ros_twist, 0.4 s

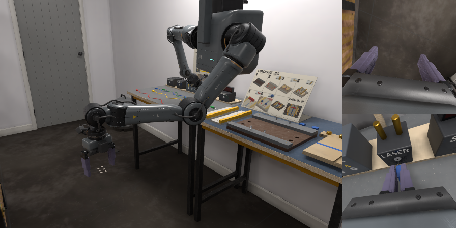R -244 -657 58, -72 -31 -62, -33 94 -9, 12. L 618 232 42, 0 -1 -100, -86 -51 0, 94. Base. Camera 609 1082 527, -29 -90 -32, -95 30 0

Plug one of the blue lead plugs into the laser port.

right_twist: {linear: {x: -0.039, y: -0.014, z: 0.004}, angular: {x: 0.00, y: 0.00, z: 0.00}}
right_gripper: {position: 0.000}
left_twist: {linear: {x: 0.000, y: 0.000, z: 0.000}, angular: {x: 0.00, y: 0.00, z: 0.00}}
left_gripper: {position: 0.094}
cmd_vel: {linear: {x: 0.001, y: 0.000}, angular: {z: 0.002}}
